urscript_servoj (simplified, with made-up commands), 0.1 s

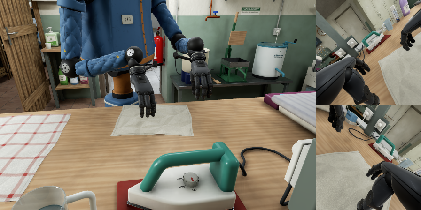R joints -6 13 -20 120 -22 -87 55, 384 -240 45, 1 -1 -100, 82 -57 2, 72, tips 17 2 124, 28 90 125, 6 91 125, -17 91 121. L joints 37 3 -49 78 28 -52 -1, 524 -85 93, 13 -14 -98, -65 74 -19, 71, tips 17 -3 124, 28 -90 125, 6 -91 125, -17 -91 121. Torso joints 496. Camera 851 -808 399, -53 73 -42, 81 59 0
right: servoj([-0.0999, 0.2212, -0.3531, 2.0904, -0.3900, -1.5201, 0.9620])
right: rq_move(63)
right: set_thumb([0.017, 0.002, 0.124])
right: set_index([0.028, 0.090, 0.125])
right: set_middle([0.006, 0.091, 0.125])
right: set_ring([-0.017, 0.091, 0.121])
left: servoj([0.6450, 0.0462, -0.8634, 1.3659, 0.4938, -0.9121, -0.0112])
left: rq_move(65)
left: set_thumb([0.017, -0.003, 0.124])
left: set_index([0.028, -0.090, 0.125])
left: set_middle([0.006, -0.091, 0.125])
left: set_ring([-0.017, -0.091, 0.121])
set_torso([0.496])

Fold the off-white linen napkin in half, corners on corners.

right: servoj([-0.1376, 0.2332, -0.3452, 2.1223, -0.4251, -1.5859, 1.0695])
right: rq_move(64)
right: set_index([0.027, 0.091, 0.125])
left: servoj([0.7072, -0.0313, -0.9514, 1.2260, 0.5104, -0.9068, 0.0004])
left: rq_move(66)
left: set_ring([-0.016, -0.091, 0.121])
